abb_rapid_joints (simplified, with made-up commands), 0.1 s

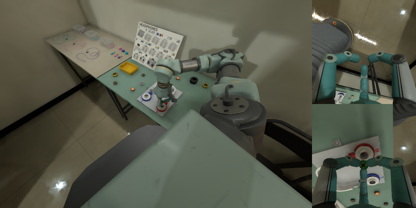R joints 57 70 -69 134 -141 109 152, 332 -319 66, 0 0 -100, 57 82 0, 17, tips 0 -18 133, 15 7 131, -14 7 132. L joints 74 80 -60 134 -127 127 74, 314 369 199, 0 0 -100, 42 91 0, 22, tips 0 19 133, 17 -10 132, -17 -9 133. Torso joints 362. Base. Head -41 55. Camera 78 -47 585, 42 -37 -82, -66 -75 0
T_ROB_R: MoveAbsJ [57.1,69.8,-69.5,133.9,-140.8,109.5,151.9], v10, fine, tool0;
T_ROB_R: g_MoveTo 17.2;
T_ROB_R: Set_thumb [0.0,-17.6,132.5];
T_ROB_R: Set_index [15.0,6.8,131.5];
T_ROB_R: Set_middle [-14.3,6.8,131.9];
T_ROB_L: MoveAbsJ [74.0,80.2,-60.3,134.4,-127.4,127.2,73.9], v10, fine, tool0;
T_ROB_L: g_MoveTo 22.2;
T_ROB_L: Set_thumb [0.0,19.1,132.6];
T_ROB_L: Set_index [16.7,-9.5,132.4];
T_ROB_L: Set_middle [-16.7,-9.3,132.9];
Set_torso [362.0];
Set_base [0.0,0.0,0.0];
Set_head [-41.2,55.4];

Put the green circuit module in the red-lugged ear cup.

T_ROB_R: MoveAbsJ [55.0,69.5,-70.1,133.4,-142.2,107.6,152.7], v100, fine, tool0;
T_ROB_R: g_MoveTo 2.3;
T_ROB_R: Set_thumb [0.0,-12.9,129.5];
T_ROB_R: Set_index [8.8,3.4,127.7];
T_ROB_R: Set_middle [-8.1,3.3,128.0];
T_ROB_L: g_MoveTo 22.4;
T_ROB_L: Set_thumb [0.0,18.1,132.7];
T_ROB_L: Set_index [16.8,-9.6,132.4];
T_ROB_L: Set_middle [-16.4,-9.1,132.8];
Set_base [-0.1,0.0,0.0];
Set_head [-41.0,55.4];
